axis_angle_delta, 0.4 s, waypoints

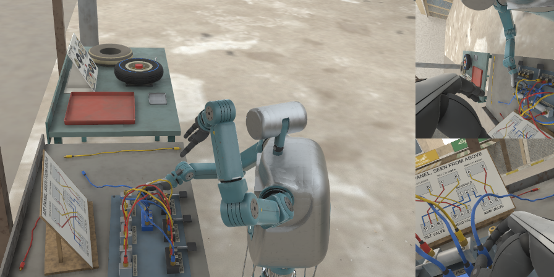R 581 -7 918, 14 87 -48, 99 -16 -1, 2, tips 19 35 106, 18 58 108, 7 45 62. L 388 276 1392, 58 5 -81, 0 100 6, 96, tips 15 12 123, 21 -106 124, 4 -106 125. Base. Camera 205 1564 2153, 8 -87 -49, -99 -13 7

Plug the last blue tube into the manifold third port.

right position: 0.0 -0.1 0.0; rotation: -0.67 -0.58 -0.47 0.1; gripper: 0.0; thumb: 0.0 0.8 -0.4; index: 0.2 -0.8 -0.4; middle: 0.0 0.0 0.0
left position: 0.0 0.0 0.0
base: 0.0 0.0 0.0
